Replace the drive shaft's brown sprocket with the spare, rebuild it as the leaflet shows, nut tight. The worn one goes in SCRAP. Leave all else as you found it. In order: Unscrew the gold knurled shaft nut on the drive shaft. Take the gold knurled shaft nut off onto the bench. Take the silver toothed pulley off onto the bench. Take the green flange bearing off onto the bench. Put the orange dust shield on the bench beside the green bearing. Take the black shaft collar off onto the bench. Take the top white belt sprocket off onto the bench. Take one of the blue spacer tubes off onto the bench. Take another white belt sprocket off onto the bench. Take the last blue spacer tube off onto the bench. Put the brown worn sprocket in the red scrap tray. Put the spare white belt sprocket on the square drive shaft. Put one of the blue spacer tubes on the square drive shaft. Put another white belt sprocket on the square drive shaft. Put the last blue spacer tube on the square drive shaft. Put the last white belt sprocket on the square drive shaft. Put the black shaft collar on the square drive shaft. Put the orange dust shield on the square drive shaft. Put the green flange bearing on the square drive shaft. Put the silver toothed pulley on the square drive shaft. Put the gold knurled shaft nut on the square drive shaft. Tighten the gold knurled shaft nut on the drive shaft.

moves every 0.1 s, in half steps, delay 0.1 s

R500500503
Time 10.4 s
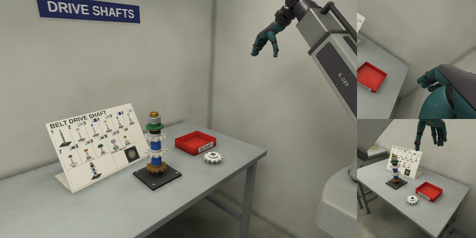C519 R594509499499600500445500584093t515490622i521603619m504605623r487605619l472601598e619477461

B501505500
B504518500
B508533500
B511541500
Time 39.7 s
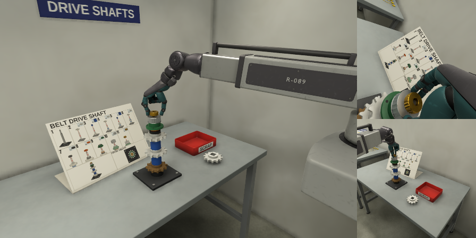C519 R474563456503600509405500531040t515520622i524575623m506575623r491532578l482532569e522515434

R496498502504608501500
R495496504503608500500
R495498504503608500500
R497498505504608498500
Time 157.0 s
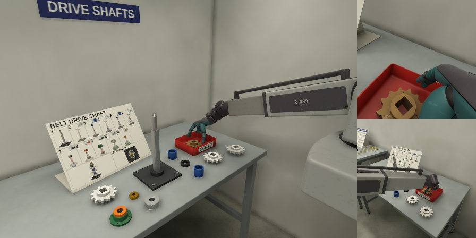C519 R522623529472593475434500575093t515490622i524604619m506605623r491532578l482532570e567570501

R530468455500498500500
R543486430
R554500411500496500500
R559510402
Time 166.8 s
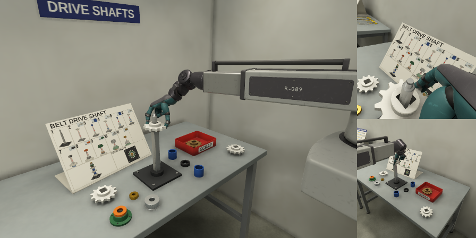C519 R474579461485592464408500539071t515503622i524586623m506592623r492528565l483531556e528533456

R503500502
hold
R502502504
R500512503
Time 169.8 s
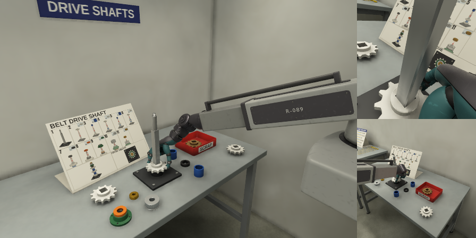C519 R474626461485592464408500540084t516497622i525594622m506598623r493528566l483531557e527573457

Ri500503499m500502500r499502508l499501510
Rr500501503
Rt500501500i500499500r500501503
Rl500501502
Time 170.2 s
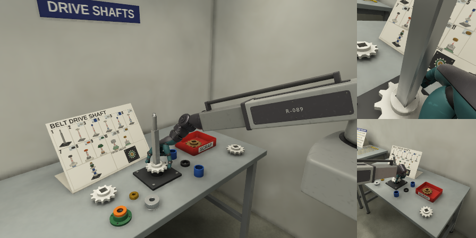C519 R474626461485592464408500540093t515491622i524602620m506604623r491531576l482531567e527573457

Rl500501502
Rl500501502
hold
R500488503t500503500i500499501m500497500
R500470503t500507500i500496502m500494500
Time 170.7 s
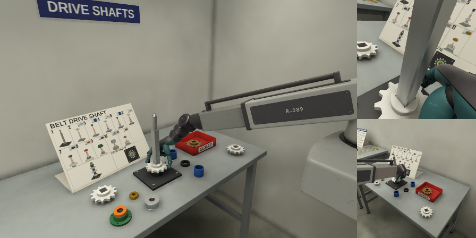C519 R474626461485592464408500540093t515492622i524602619m506603623r491531578l482532570e527573457

R503452502t500510500i500493502m500491500
R507440505t500511500i500491502m500489500
R524448517497500500500t500511500i500490502m500489500
R553468533496500502500t500504500i500492502m500495500
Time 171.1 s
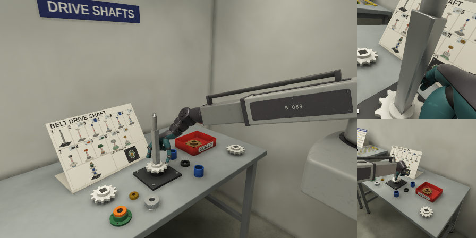C519 R475617462485592464408500540078t515502622i524595622m506594623r491531578l482532570e528565457

R583490539493500503500t500502500i500493501m500496500
R604504537492500504500m500496500
R614514519492500504500t500501500
R617520495492498501500t500503500m500498500
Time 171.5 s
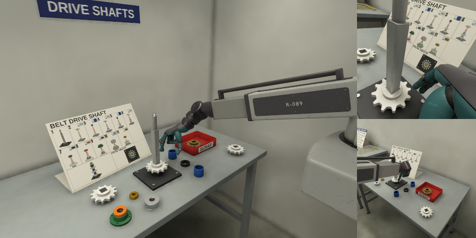C519 R491613469482590461408500540064t515507622i524586623m506587623r491531578l482532570e543563463

R611524471492498501500i500499500m500498500
R598530455493500503500t500510499i499495500m500494499r500499497l501499498
R575532453494500501500t500501500i500501500m500500499r499500500l500500501
R548530463496498499500i500501500m500502500r500500501
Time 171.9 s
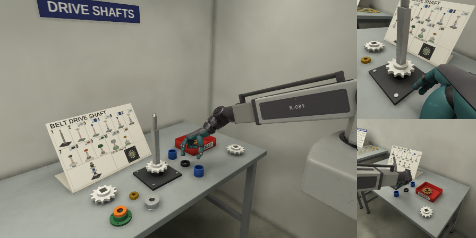C519 R514618463480588456408499540057t515511622i524584623m506583623r491531578l482532570e564568459

R527522480r500500501
R510512493
Rl501500500
hold
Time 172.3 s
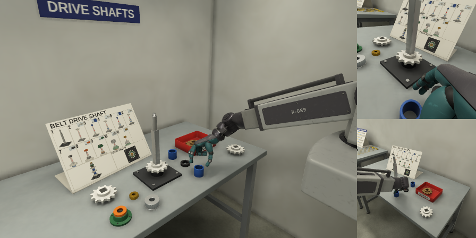C519 R521623458480587454408500539059t515510622i524585623m506585623r491531579l481532571e570571454

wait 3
R499500502
hold
hold
R500500500
hold
R500504500
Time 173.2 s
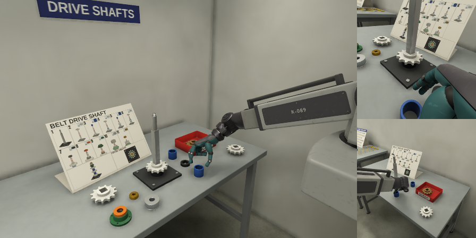C519 R520623458481587454408500539060t515510622i524585623m506585623r491531578l482532570e570571454

R500520503
R502536501
R500540500
R500534500
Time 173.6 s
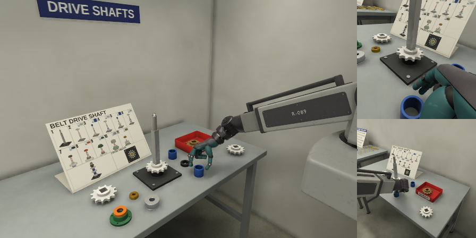C519 R521628458481587454408500539060t515510622i524585623m506585623r491531578l482532570e570574454

R500520503
hold
hold
hold
Rt500504500i500498500m500496500
